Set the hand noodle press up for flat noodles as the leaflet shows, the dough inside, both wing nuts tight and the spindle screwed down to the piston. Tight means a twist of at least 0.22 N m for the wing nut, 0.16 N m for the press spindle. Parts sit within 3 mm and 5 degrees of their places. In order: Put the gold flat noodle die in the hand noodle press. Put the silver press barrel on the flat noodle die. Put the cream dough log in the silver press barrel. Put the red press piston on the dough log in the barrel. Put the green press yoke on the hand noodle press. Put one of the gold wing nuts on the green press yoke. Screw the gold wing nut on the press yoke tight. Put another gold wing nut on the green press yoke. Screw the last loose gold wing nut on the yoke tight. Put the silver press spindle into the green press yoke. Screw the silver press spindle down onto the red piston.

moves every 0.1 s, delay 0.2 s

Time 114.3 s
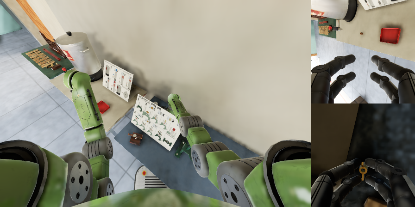C555 R534719357495599486532514594004t518490647i518510647m482511647r482490647e544622296 L386622359446570546559571461028t518522647i518478647m482478647r482522647e441621269 E500554

Rt500512493i500482490m500483490r500518490
Rt500520488i500471482m500472482r500528482
Rt500522487i500469480m500469480r500531480
R500498499t500521488m500470481r500530481
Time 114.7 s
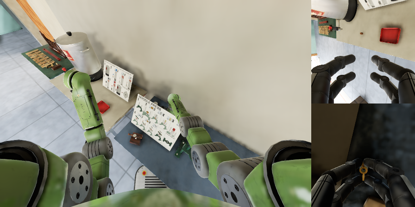C555 R534719357495599487532514594000t518492647i518508647m482508647r482493647e544622296 L386622359446571546559571461028t518522647i518478647m482478647r482522647e441621269 E500554

R500492499m500470482r500529482
R500484500501498500500
R498474503502492501500
R496466506502485502500
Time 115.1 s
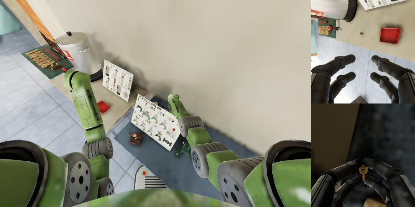C555 R534718357495599486532514594000t518494646i518507646m482507646r482494646e544622296 L386622359446571546559571461028t518522647i518478647m482478647r482522647e441621269 E500554

R493460511502476502500
R491457514503469503500
R490456517503465503500
R490456517503464503500
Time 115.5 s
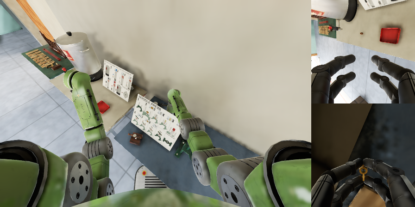C555 R532705360496599489513511599000t518494646i518507646m482507646r482494646e543620293 L386622359446570546559571461028t518522647i518478647m482478647r482522647e441621269 E500554

R490456517503465502500
R490456516503464502500
R490456516503464502500
R490456517503464501500
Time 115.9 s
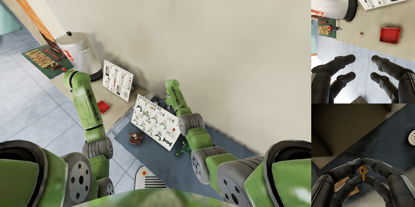C555 R528688367497600492463506593000t518494646i518507646m482507646r482494646e541614296 L386622359446571546559571461028t518522647i518478647m482478647r482522647e441621269 E500554

R490456517503464501500
R490457516503465501500
R491457516503465500500
R491459515503467500500
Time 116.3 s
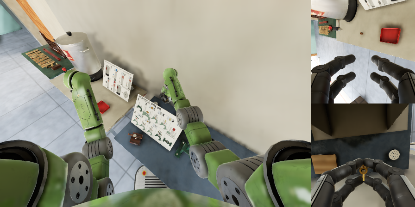C555 R524670375498600496422501562000t518494646i518507646m482507646r482494646e539607301 L386622359446570546559571461028t518522647i518478647m482478647r482522647e441621269 E500554

R493466512502472500500
R495474508501479500500
R497485504501489500500
R499494501501496500500
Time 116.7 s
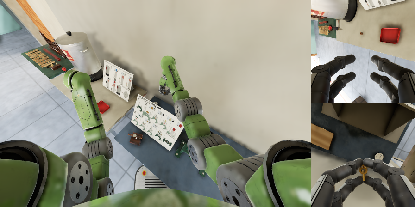C555 R520654381499600499402499521000t518494646i518507646m482507646r482494646e536598306 L386622359446571546559571461028t518522647i518478647m482478647r482522647e441621269 E500554

R501499499
hold
hold
hold
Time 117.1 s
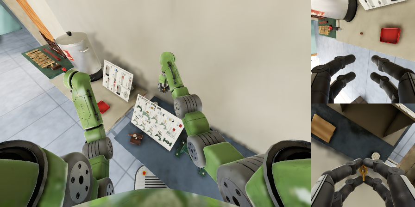C555 R519650383500600500401500510000t518494646i518507646m482507646r482494646e535596307 L386622359446571546559571461028t518522647i518478647m482478647r482522647e441621269 E500554

R501499498
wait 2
B497500497
B490500488
B478501475
B466502462
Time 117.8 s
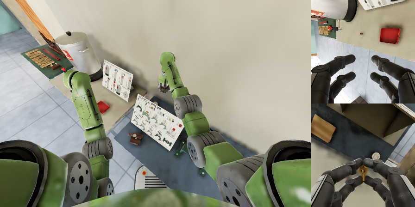C555 R519650382500600500401500511000t518494646i518507646m482507646r482494646e535596307 L386622359446571546559571461028t518522647i518478647m482478647r482522647e441621269 E500554

B455503450
B447503440
B440504432
B435505426
